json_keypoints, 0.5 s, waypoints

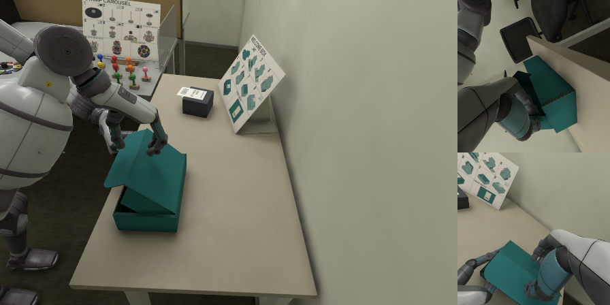R 663 -7 955, -11 -1 -99, 99 8 -11, 52, tips 21 22 153, 30 94 154, 6 94 154. L 671 91 857, 99 0 -16, 0 100 0, 0, tips 23 -42 152, 30 -59 154, 6 -61 154. Base. Camera 840 -487 1384, 9 74 -67, 99 -2 11
{"right": {"points": [676.4, -5.5, 1074.0, 627.3, -9.9, 958.8, 698.5, -4.0, 950.7], "thumb": [20.8, 21.7, 153.1], "index": [29.7, 94.0, 154.3], "middle": [5.9, 94.0, 154.3]}, "left": {"points": [552.6, 90.2, 876.4, 670.9, 100.6, 856.9, 671.0, 80.6, 856.9], "thumb": [23.4, -42.1, 152.3], "index": [29.9, -59.3, 153.8], "middle": [6.1, -60.6, 153.8]}, "base": [0.0, 0.0, 0.000]}

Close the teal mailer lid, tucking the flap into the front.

{"right": {"points": [673.8, -5.9, 1054.6, 626.0, -9.4, 938.9, 697.4, -3.3, 931.6], "thumb": [20.9, 21.4, 153.1], "index": [29.6, 93.5, 154.3], "middle": [5.7, 93.5, 154.2]}, "left": {"points": [553.0, 90.4, 875.5, 671.2, 101.0, 855.2, 671.3, 81.0, 855.2], "thumb": [23.9, -41.5, 152.3], "middle": [6.0, -60.7, 154.0]}, "base": [0.0, -0.1, 0.000]}
